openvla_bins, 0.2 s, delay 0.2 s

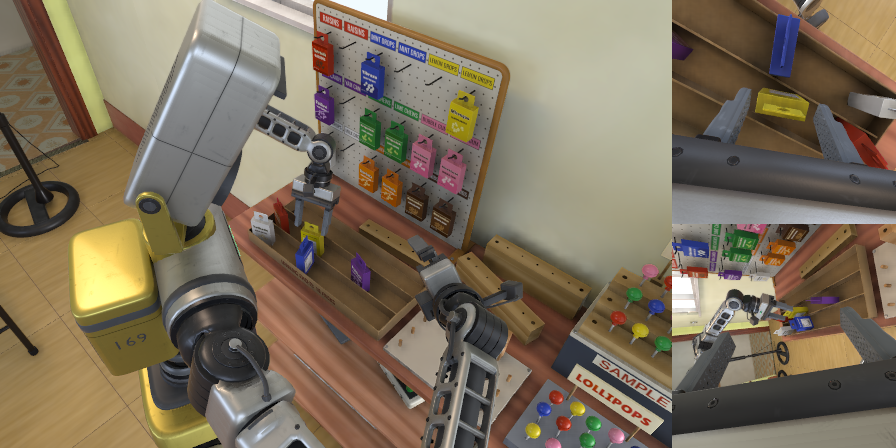R 157 80 837, -11 -28 95, 45 84 30, 110. L -63 4 1278, -14 88 46, -89 -31 33, 66. Base. Camera 1002, -1 -71 -70

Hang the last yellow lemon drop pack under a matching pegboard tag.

128 128 128 128 128 128 255 128 133 134 128 128 128 154 128 128 128
